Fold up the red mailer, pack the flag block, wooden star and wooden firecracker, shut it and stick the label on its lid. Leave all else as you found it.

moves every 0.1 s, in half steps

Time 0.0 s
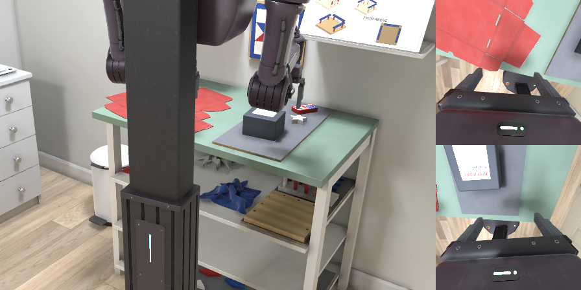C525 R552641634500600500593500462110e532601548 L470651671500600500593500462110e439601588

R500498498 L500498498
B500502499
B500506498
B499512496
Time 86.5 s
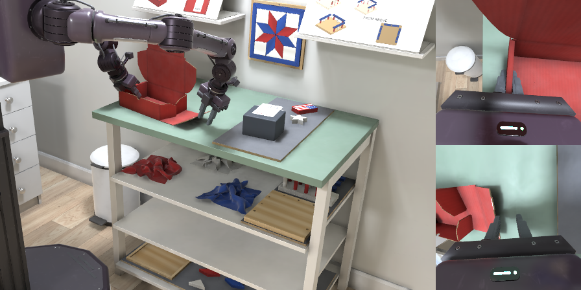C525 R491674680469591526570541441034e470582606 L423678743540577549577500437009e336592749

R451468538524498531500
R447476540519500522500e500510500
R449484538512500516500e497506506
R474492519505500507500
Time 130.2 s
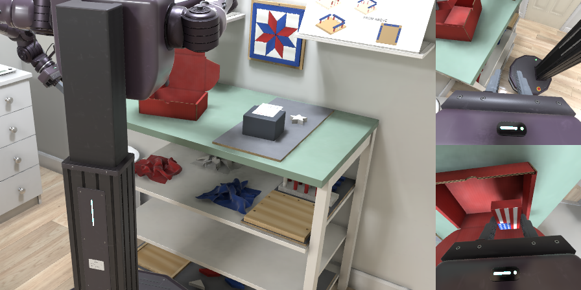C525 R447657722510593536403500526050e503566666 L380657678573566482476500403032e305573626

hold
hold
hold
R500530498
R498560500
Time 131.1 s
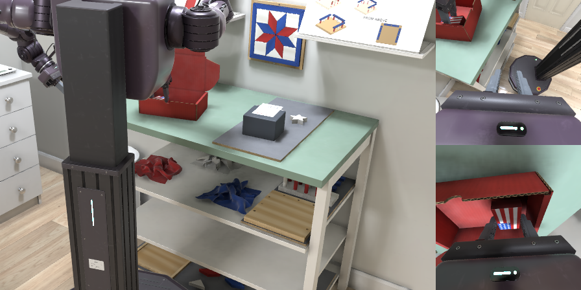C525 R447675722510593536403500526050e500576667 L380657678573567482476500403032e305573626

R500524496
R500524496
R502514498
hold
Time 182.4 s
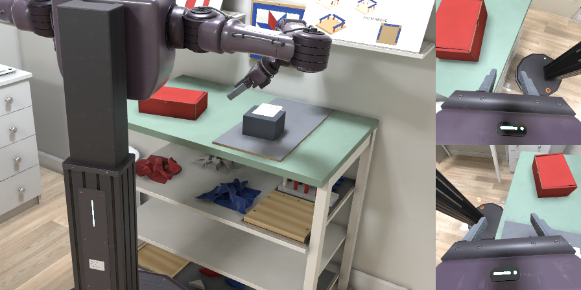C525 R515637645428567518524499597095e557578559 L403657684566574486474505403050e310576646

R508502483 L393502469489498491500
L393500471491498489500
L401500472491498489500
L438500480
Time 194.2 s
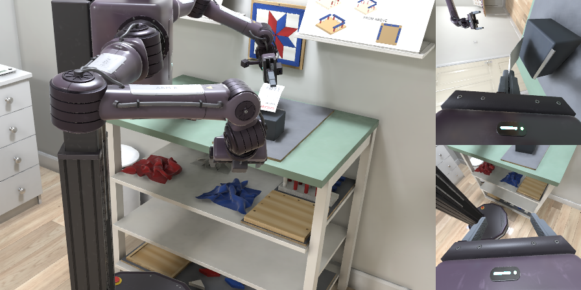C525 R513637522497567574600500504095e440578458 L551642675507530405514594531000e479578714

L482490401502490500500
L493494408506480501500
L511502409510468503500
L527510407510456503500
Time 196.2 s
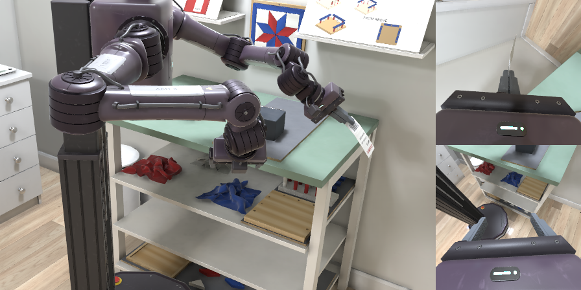C525 R513638521497567574600500504095e440578458 L597636582582557509443577529000e516608658

L525510447
L509502479
hold
hold
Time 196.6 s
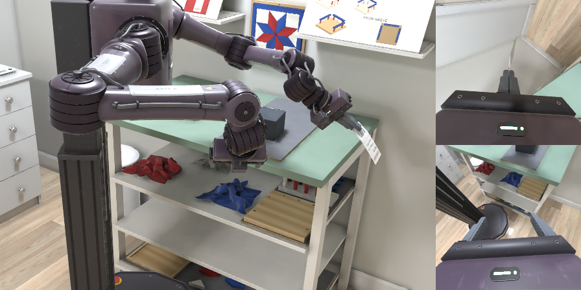C525 R513637521497567574600500504095e440578458 L600637578582557509443577529000e519605651

hold
hold
hold
B500499504
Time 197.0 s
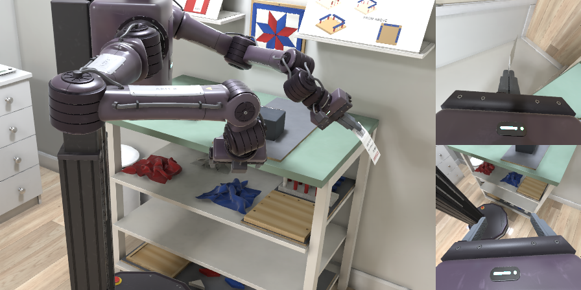C525 R513638521497567574600500504095e440578458 L600637577582557509443577529000e519605651

B500497510
B500496516
B501494522
B501492528
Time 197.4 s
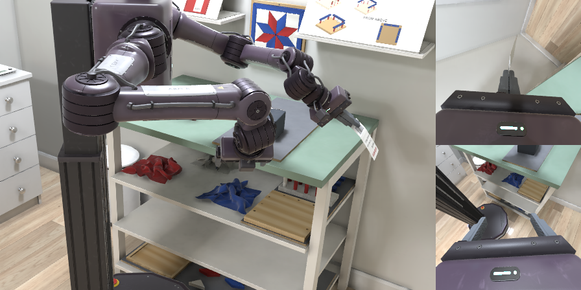C525 R517637524493567574600499510095e446578457 L600637585581557514442577526000e516605653

B501491534
B501490539
B502488544
B502487550
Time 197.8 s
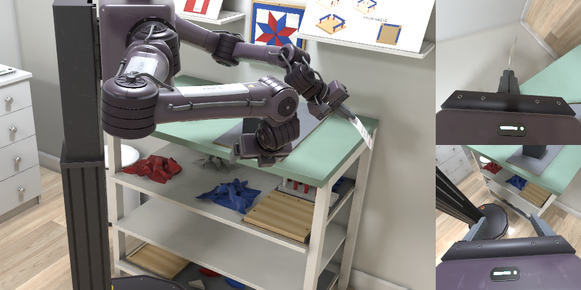C525 R525637530484567572597499522095e463578454 L600636601579557524439577518000e509605657

B502485555
B502484559
B502483563
B502482567
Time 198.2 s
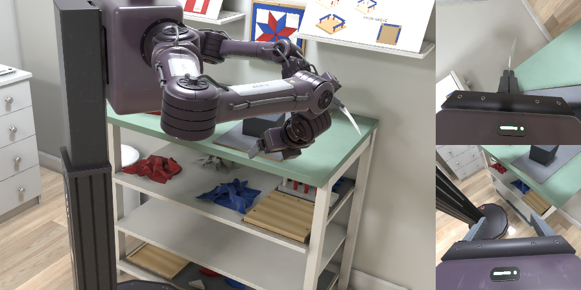C525 R536638540470567568592500540095e488578455 L596637624573557538437577506000e496605663

B503481570
B503481573
B503480576
B503479579
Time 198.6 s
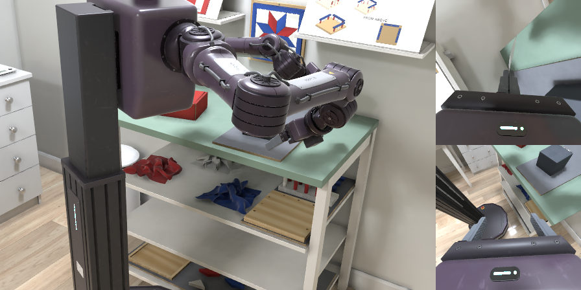C525 R546637556455567559580500560095e518578461 L586637652562557554437577492000e480605666

B503479580
B503478581
B504478583
B504478584
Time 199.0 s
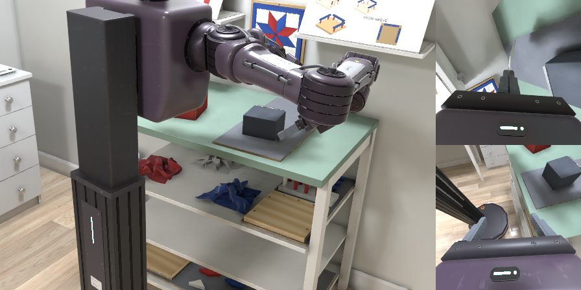C525 R553637575442567546562499579095e550578477 L567636678546557568441577476000e461605665

B503478583
B503478583
B504478583
B503478581
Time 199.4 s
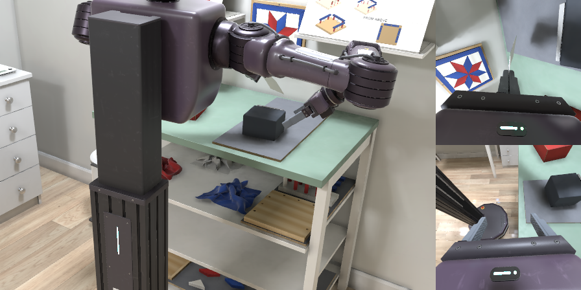C525 R554637596432567530540500592095e577578500 L541637699527557578449577462000e442605659

B503479578
B503479577
B503480575
B503481572
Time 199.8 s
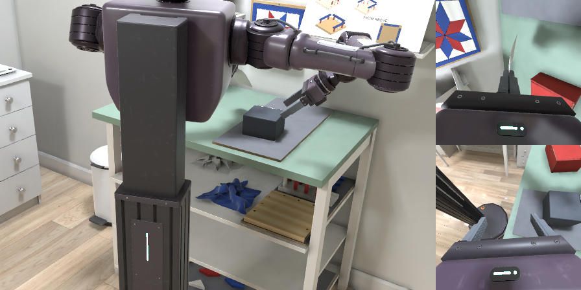C525 R551638615427567513517500599095e596578527 L515637712508557582460577451000e427605650

B503482567
B502483564
B502484560
B502485556
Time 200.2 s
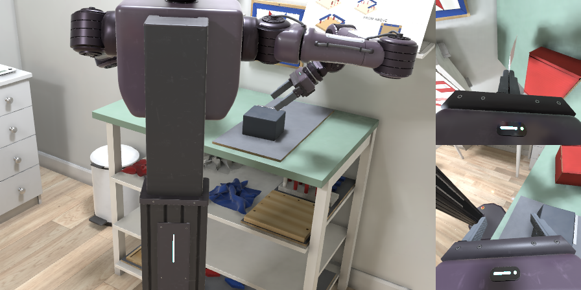C525 R545637630426567499498500600095e606578553 L490637718492557582470577444000e417605639

B502486551
B501488546
B501489541
B501490536
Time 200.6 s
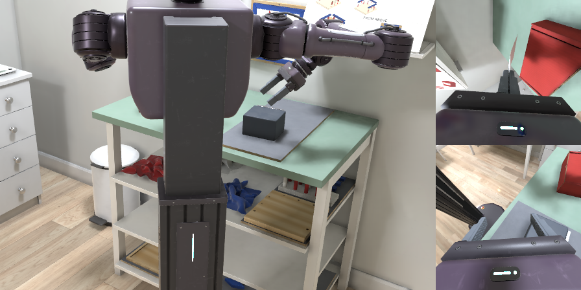C525 R539637639427567488484500599095e610578572 L473637719481557580478577440000e410605630

B501492530
B501494524
B501495518
B500497512
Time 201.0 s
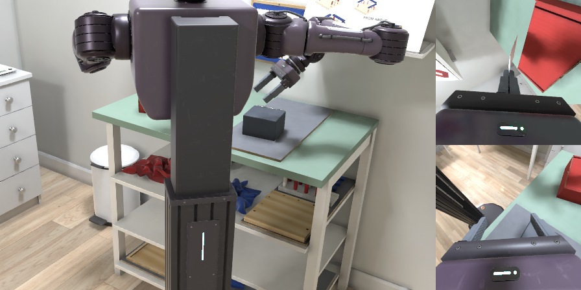C525 R536637644428567483477500597095e611578583 L464637719476557579482577439000e407605625

B500499506
hold
hold
hold
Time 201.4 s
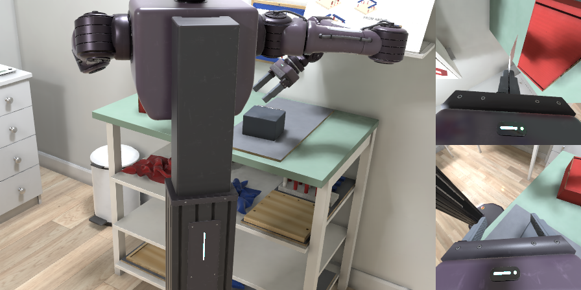C525 R535637644428567483477499597095e611578585 L463637718475557578483577439000e407605625

R494500503500500500460 L500502496
R468502530500500500460 L507516491
R442504562500500500460 L512534485
R428512576 L510544487
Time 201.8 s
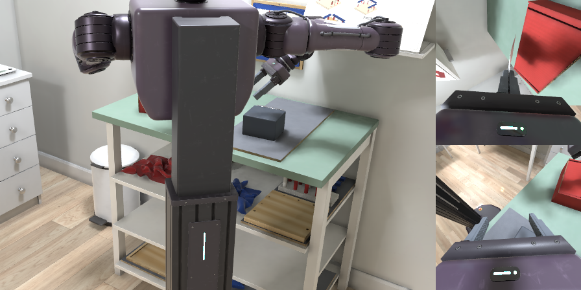C525 R527638654428567482476500597081e611577595 L465642716475557578483577439000e407605625

R426522578502500500460 L505544491500502500500
R428526576502500500460 L500534484
R430524576502502500467 L495522475
R430522578 L493520475
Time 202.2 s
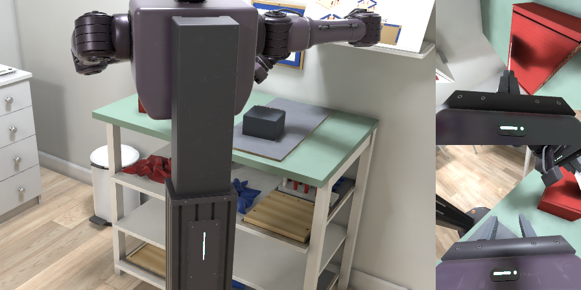C525 R511644671428567482476500597038e604576618 L465649713476557579482577439000e406606624

R430520580e442496596 L493522477
R432518582 L494526481
R435516585 L494526485
R435516585 L496526485
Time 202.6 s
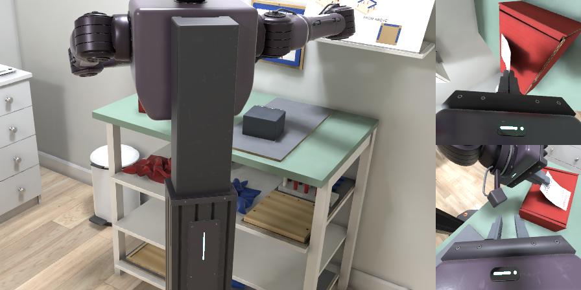C525 R497649690428567482476500597026e590576638 L464655710476557579482577439000e403607622

R437516587500504498500 L497526488
R437516587499514488500 L497528492
R437518589498528480500 L497526494
R435516589501542476500 L498514496
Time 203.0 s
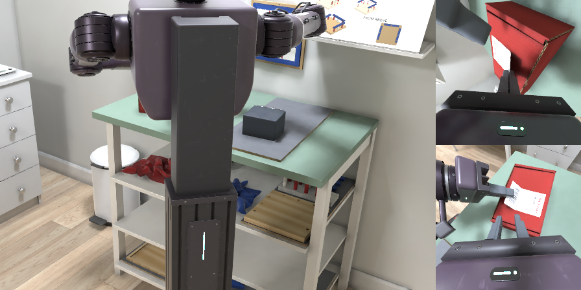C525 R483653711433574491490503599026e572578652 L464662709476557579482577439000e403607622

R432516582501550476500 L498504496
R420520563502552480500e418508530
R416528542504548484500
R445528520505530493500
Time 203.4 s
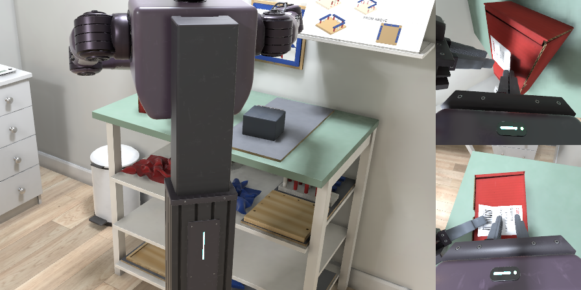C525 R466659723444582513525501597026e555580658 L464662708476557579482577439000e403607623

R481530504
R502530500
R504528497
R500518496 L500498498
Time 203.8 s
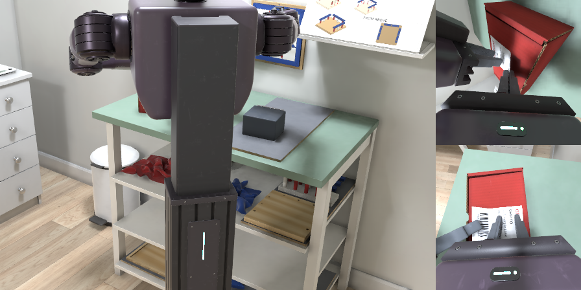C525 R466664724444581516527500596026e553583658 L464662708476557579482577439000e403607623

R500514496
hold
hold
L500498498500500498513
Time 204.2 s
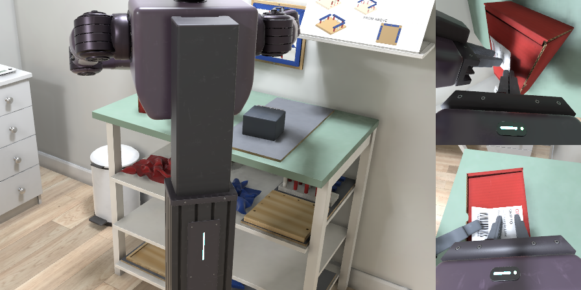C525 R466664724444581516527500596026e553584658 L464662708476557579482577439000e404607623

hold
hold
hold
hold
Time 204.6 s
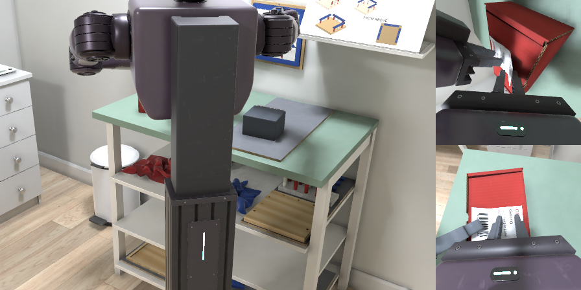C525 R466664724444581516527500596026e553584658 L464662709476557579482577439013e404606623

hold
L497492490
L490482479
L487474470
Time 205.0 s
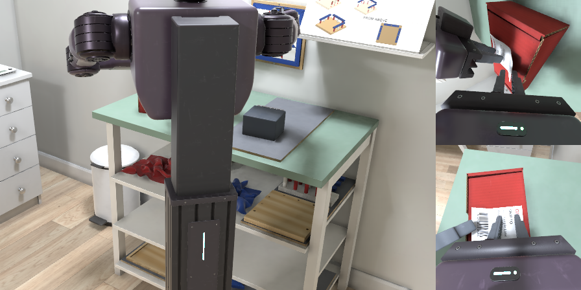C525 R466664724444581516527500596026e553584658 L463659705476557579482577439013e402607622

L490472469
L479466469
L465454472
L447452470
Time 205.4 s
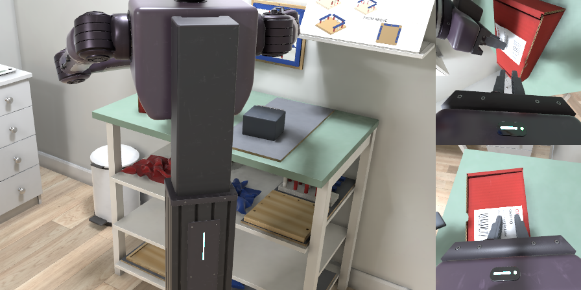C525 R466664724444581516527500596026e553584658 L457650699476557579483577439013e395611616

L436460464
L445472471
L473488487
R501506494
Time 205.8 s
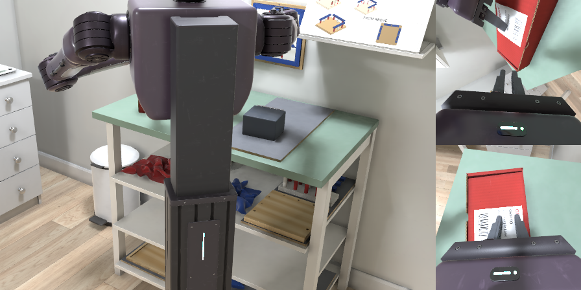C525 R466664724444581516528500596026e553584658 L448646694476557579483577439013e387614609

R499490488
R495482477
R490482465
R491490457
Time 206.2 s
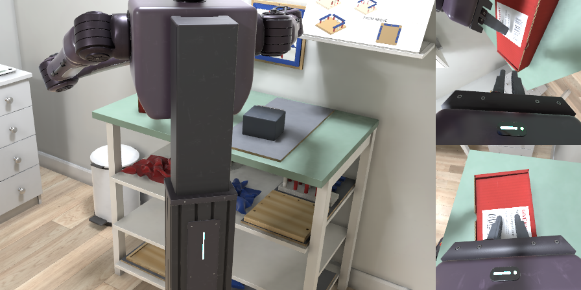C525 R464661719445582516528500596026e556583658 L448646694476557579483577439013e387615609

R489498456
R490510467
R494524479
R497524488
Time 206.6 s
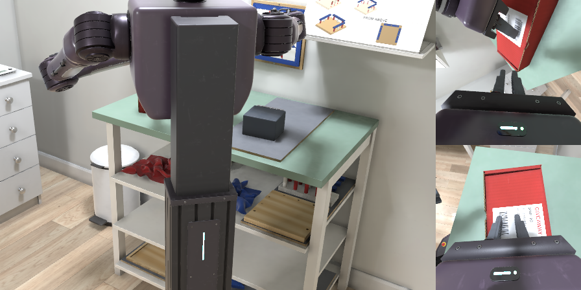C525 R462664713444582516528500596026e558584657 L448646694476557579483577439013e387614609

R499512492 L500498498
hold
R501510492498500498500
hold
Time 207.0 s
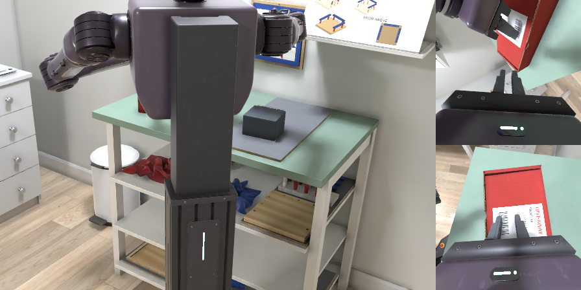C525 R462664713444581517528499596027e558585657 L449646694476557579483577439013e387614609

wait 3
L498498498
hold
hold
R505476493e500482502 L498500498
R509442491e508466503
R515420494
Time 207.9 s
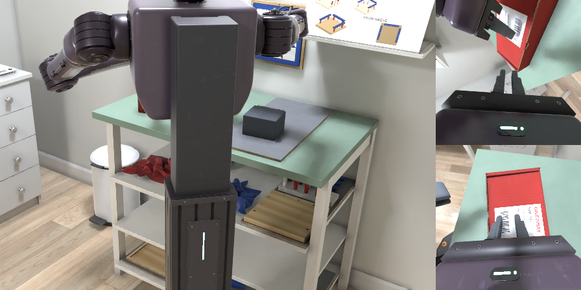C525 R463659712445582516528500596026e560581657 L448646694476557579483577439013e387615608

R526422487
R534426488
R533434490
R519460492
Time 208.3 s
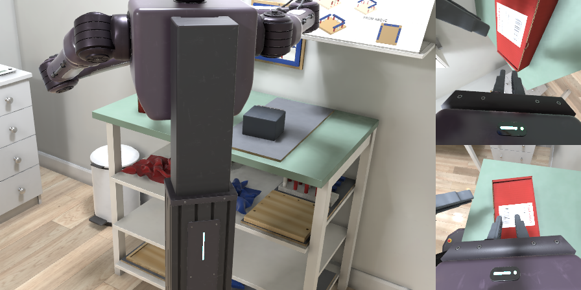C525 R470643710445582516528500596026e568575654 L448646694476557579483577439013e387615608

R504486497
hold
hold
hold
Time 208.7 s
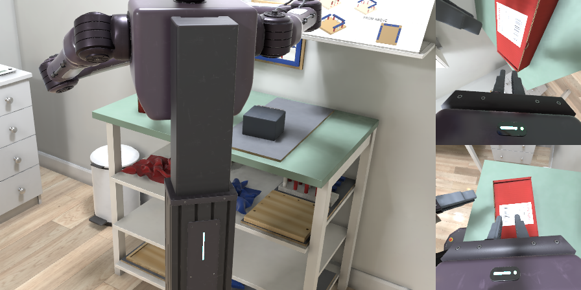C525 R471641710445582516528500596026e568574653 L448646694476557579483577439013e387615608

hold
R498498496
R498496496
hold
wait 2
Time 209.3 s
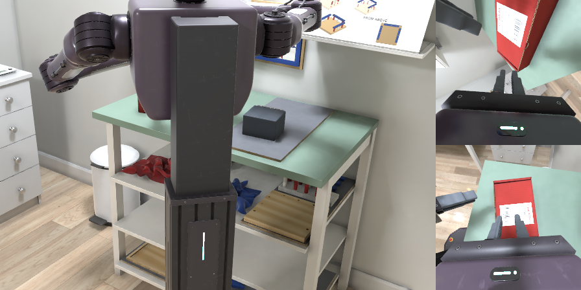C525 R471641710445582516528500596026e569574653 L448646694476557579483577439013e387615608

R519486494500500500540 L489488476500500500540
R537474492500500500540 L481478455500500500540
R545468491500500500540 L480476447500500500540
R545466491500500500540e526482483 L478476449500500502540
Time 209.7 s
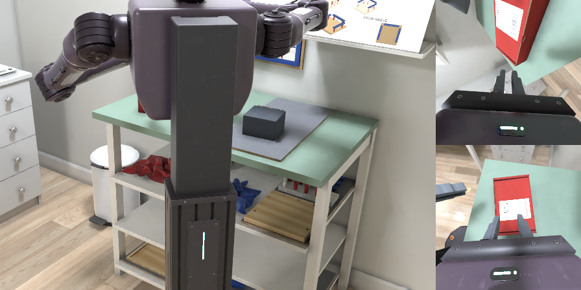C525 R477636709445582516528500596045e574572650 L445642687476557579483577439018e385621601

R545468493500500500540 L478476451500500502540
R539472493500500500531 L479478453500498500540
R523484495 L485486470500498500540
L493494489502500500537
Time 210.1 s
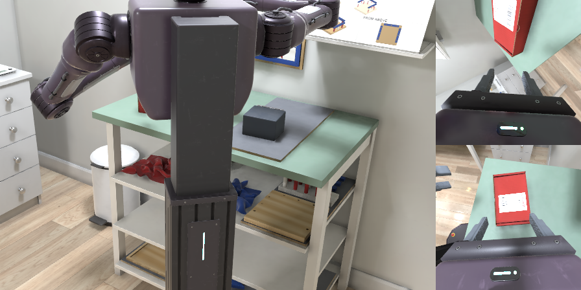C525 R485631708445582516528500596090e580570646 L441638678476557578482577438067e386629591

R500500500
hold
hold
hold
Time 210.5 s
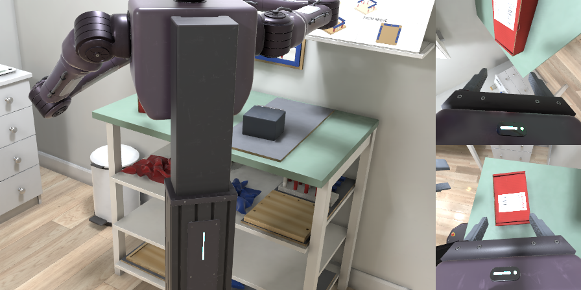C525 R485631708445582516528500596090e580570647 L441638678476557579482577439090e385628592

hold
L500498498
hold
hold
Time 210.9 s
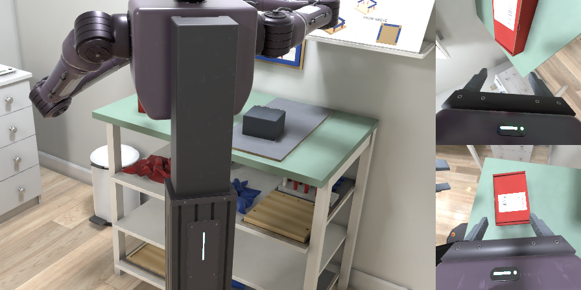C525 R486631708445582516528500596090e580570646 L441638678476557579482577439090e385628592

hold
hold
hold
hold
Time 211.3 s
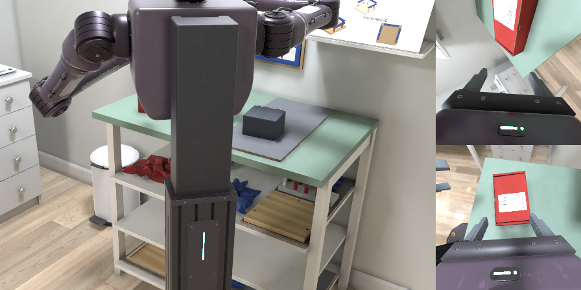C525 R486631708445582516528500596090e580570647 L441638678476557579482577439090e385628592

hold
hold
hold
hold
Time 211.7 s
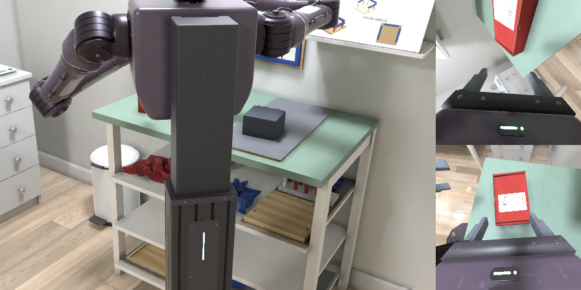C525 R486631708445582516528500596090e580570647 L441638678476557579482577439090e385628592

done
